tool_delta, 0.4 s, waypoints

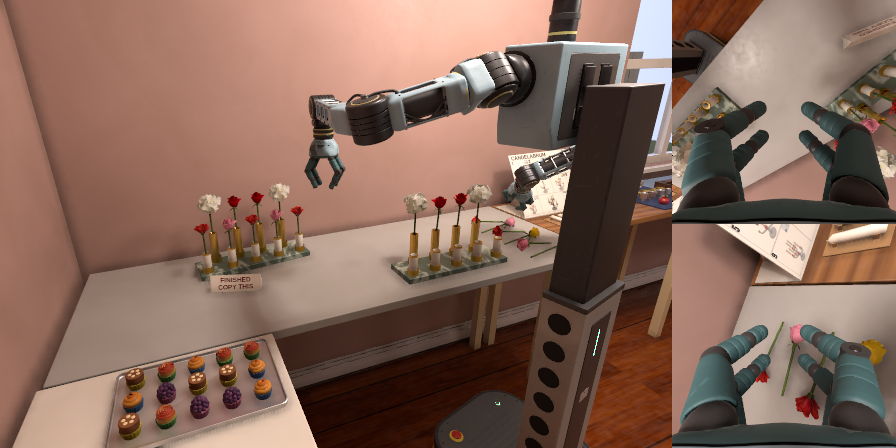R 715 499 1536, 22 64 74, 59 51 -62, 33, tips 19 -24 132, 19 25 131, -19 24 131, -19 -24 131. L -40 306 1166, 0 100 0, -95 0 32, 35, tips 18 25 131, 19 -26 131, -19 -25 131, -19 26 131. Base. Camera 1442, -1 35 94, 100 3 0

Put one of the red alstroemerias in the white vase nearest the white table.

R454458578461514530501i500500500m500500500r500500500 L500500500500500500501t500501500i500500500m500500500r500500500 B500500500
